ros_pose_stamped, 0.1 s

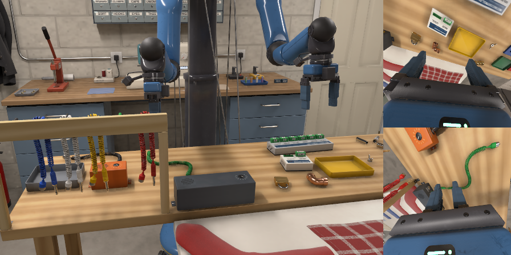R 475 -381 173, 23 -4 -97, -90 37 -23, 26. L 627 109 227, 14 0 -99, 0 100 0, 94. Base. Camera 1419 -595 498, -89 31 -34, 33 94 0
right_pose: {position: {x: 0.4750, y: -0.3806, z: 0.1727}, orientation: {x: -0.557, y: 0.822, z: -0.081, w: 0.082}}
right_gripper: {position: 0.0258}
left_pose: {position: {x: 0.6275, y: 0.1092, z: 0.2267}, orientation: {x: 0.000, y: 0.998, z: 0.001, w: 0.071}}
left_gripper: {position: 0.0940}
base: {forward: 0.0000, left: 0.0000, turn_left: 0.000}

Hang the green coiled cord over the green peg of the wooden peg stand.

right_pose: {position: {x: 0.4684, y: -0.3347, z: 0.1465}, orientation: {x: -0.552, y: 0.830, z: -0.060, w: 0.060}}
left_pose: {position: {x: 0.6276, y: 0.1091, z: 0.2265}, orientation: {x: 0.000, y: 0.998, z: 0.001, w: 0.071}}
